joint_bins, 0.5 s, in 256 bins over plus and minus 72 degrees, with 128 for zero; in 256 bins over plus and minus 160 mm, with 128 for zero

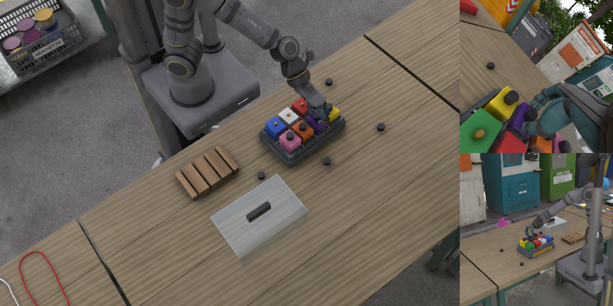R joints -40 1 -1 128 -64 29 90, 426 203 101, 13 0 -99, 99 0 13, 32, tips 13 17 105, 20 61 106, 6 62 105. Torso joints 521. Base. Camera 1025 -375 1285, -47 23 -85, 57 81 -10

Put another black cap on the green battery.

128 132 129 110 155 133 95 104 128 128 128 128 128 128 128 128 128 128 128 128 128
